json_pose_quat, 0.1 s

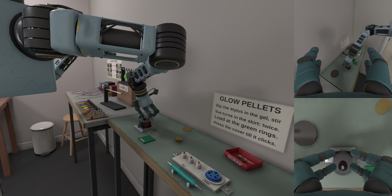R 488 -185 49, 33 -9 -94, -27 -96 0, 29, tips 19 -23 109, 19 22 109, -19 23 109, -19 -23 109. L 443 93 381, 25 -96 -13, -97 -25 -4, 112, tips 19 66 131, 19 -66 131, -19 -66 131, -19 66 131. Base. Camera -57 -646 316, 73 64 -22, 66 -75 2
{"right": {"position": [0.488, -0.185, 0.049], "rotation": [0.022, 0.976, -0.132, 0.170], "gripper": 0.029, "thumb": [0.019, -0.023, 0.109], "index": [0.019, 0.022, 0.109], "middle": [-0.019, 0.023, 0.109], "ring": [-0.019, -0.023, 0.109]}, "left": {"position": [0.443, 0.093, 0.381], "rotation": [0.394, 0.584, -0.471, 0.531], "gripper": 0.112, "thumb": [0.019, 0.066, 0.131], "index": [0.019, -0.066, 0.131], "middle": [-0.019, -0.066, 0.131], "ring": [-0.019, 0.066, 0.131]}, "base": [0.000, 0.000, 0.000]}

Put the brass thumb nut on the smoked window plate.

{"right": {"position": [0.489, -0.186, 0.058], "gripper": 0.031, "thumb": [0.019, -0.024, 0.109], "index": [0.019, 0.024, 0.109]}, "left": {"position": [0.443, 0.092, 0.381]}}
